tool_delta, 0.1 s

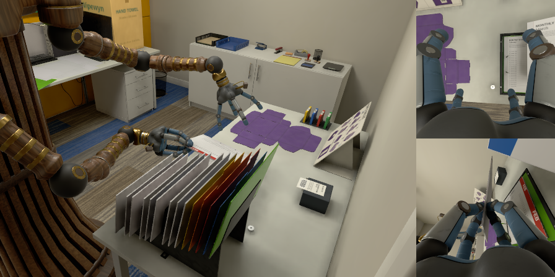R -43 697 1057, 99 4 -16, 5 84 54, 3, tips 0 -11 179, 12 1 178, 2 11 178, -10 -1 177. L 195 659 1277, 50 84 -19, 11 -28 -95, 195, tips 0 110 179, 110 0 179, 0 -110 179, -110 0 179. Base. Camera 896, 3 53 85, 100 -6 0

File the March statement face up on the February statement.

R507546511504497500497t502525482i466492474m493469478r531504476 L500500500t500500500i500500500m500500500r500500500 B500500500
